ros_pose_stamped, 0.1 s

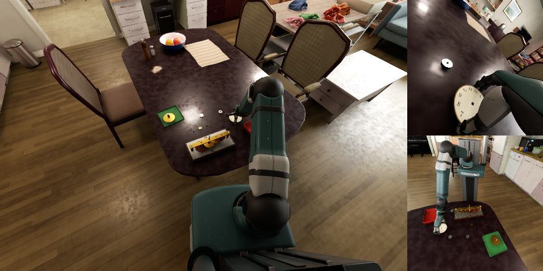R 686 -106 15, 3 0 -100, 98 -19 3, 82, tips 15 0 125, 24 96 125, 6 97 125. Base. Camera 10 168 863, 54 -4 -84, -8 -100 0
pose: {position: {x: 0.6863, y: -0.1057, z: 0.0150}, orientation: {x: 0.772, y: 0.636, z: 0.009, w: 0.010}}
gripper: {position: 0.0815}
thumb: {thumb_x: 0.0149, thumb_y: 0.0003, thumb_z: 0.1245}
index: {index_x: 0.0241, index_y: 0.0965, index_z: 0.1255}
middle: {middle_x: 0.0062, middle_y: 0.0972, middle_z: 0.1254}
base: {forward: 0.0000, left: 0.0000, turn_left: 0.000}

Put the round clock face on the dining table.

pose: {position: {x: 0.6863, y: -0.1057, z: 0.0149}, orientation: {x: 0.772, y: 0.636, z: 0.009, w: 0.010}}
gripper: {position: 0.0684}
thumb: {thumb_x: 0.0149, thumb_y: 0.0013, thumb_z: 0.1245}
index: {index_x: 0.0241, index_y: 0.0965, index_z: 0.1265}
middle: {middle_x: 0.0062, middle_y: 0.0962, middle_z: 0.1254}
